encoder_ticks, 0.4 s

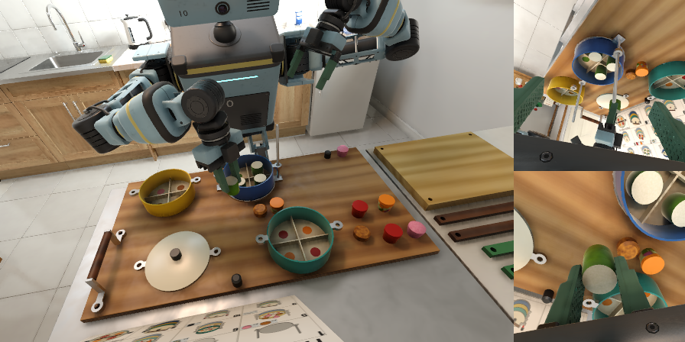R joints 115 21 -72 94 -97 99 -151, 534 -52 1002, 13 10 -99, -66 75 -1, 32. L joints 135 70 -60 136 124 -83 9, 324 196 1150, 21 -50 -84, 92 40 0, 110. Torso joints 393. Base. Camera 973 -30 1410, -75 8 -66, 16 98 -7
3361,2285,1225,3112,948,3175,334,32,3579,2847,1364,3595,3463,1106,2154,110,393,0,0,2048

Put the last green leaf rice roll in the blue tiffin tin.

3466,2311,1213,3279,1087,3179,493,31,3581,2845,1364,3594,3463,1105,2156,110,392,0,0,2048
